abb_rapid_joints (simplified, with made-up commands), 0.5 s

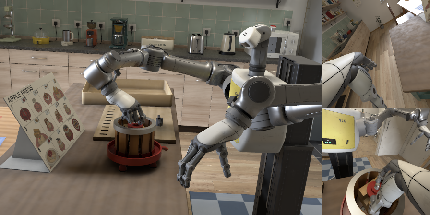R joints 102 20 -74 67 145 -96 -58, 522 97 159, -27 -26 -93, -73 68 3, 23, tips 15 21 123, 18 72 123, 7 48 68, -11 46 60. L joints 75 146 -74 138 94 -51 38, 343 576 211, 0 0 -100, -94 -34 0, 104, tips 9 10 133, 25 -112 135, 6 -113 135, -11 -113 131. Torso joints 576. Camera 507 1340 625, -6 -95 -31, -100 4 6
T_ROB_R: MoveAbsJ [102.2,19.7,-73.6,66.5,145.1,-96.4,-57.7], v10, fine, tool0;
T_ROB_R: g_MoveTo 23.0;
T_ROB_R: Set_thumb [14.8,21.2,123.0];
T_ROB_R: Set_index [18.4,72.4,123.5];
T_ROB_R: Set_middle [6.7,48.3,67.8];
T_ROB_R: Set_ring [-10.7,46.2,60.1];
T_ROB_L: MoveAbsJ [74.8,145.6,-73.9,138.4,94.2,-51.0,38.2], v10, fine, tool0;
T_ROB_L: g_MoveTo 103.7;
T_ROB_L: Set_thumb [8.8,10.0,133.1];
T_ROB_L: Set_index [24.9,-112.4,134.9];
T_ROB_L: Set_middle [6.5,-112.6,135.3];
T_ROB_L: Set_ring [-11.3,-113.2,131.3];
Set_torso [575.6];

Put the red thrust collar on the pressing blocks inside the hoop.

T_ROB_R: MoveAbsJ [102.2,19.7,-73.6,66.4,145.0,-96.4,-57.8], v10, fine, tool0;
T_ROB_R: g_MoveTo 24.8;
T_ROB_R: Set_thumb [14.8,20.3,123.0];
T_ROB_R: Set_index [19.0,73.1,123.7];
T_ROB_R: Set_middle [6.7,48.1,68.0];
T_ROB_R: Set_ring [-10.7,45.4,60.8];
